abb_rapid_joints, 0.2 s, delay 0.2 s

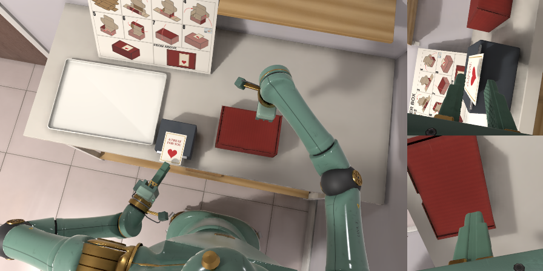R joints 70 5 -55 72 106 -139 14, 534 -36 978, 0 0 -100, 100 3 0, 0. L joints -4 65 -66 125 -70 -63 46, 311 221 883, 93 -33 -16, -15 6 -99, 26. Torso joints 357. Base. Camera 217 68 1923, 21 5 -98, 21 -98 -1
T_ROB_R: MoveAbsJ [69.5,4.6,-55.3,71.6,106.1,-139.3,14.3], vmax, fine, tool0;
T_ROB_R: g_MoveTo 0.0;
T_ROB_L: MoveAbsJ [-4.3,65.5,-65.6,125.3,-69.7,-62.8,46.4], vmax, fine, tool0;
T_ROB_L: g_MoveTo 25.7;
Set_torso [357.1];
Set_base [0.0,0.0,0.0];

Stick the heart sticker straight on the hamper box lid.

T_ROB_R: MoveAbsJ [69.5,4.6,-55.3,71.7,106.1,-139.2,14.3], vmax, fine, tool0;
T_ROB_L: MoveAbsJ [-1.8,63.3,-64.7,123.7,-67.8,-59.7,44.0], vmax, fine, tool0;
T_ROB_L: g_MoveTo 25.9;
Set_base [0.2,0.0,0.0];
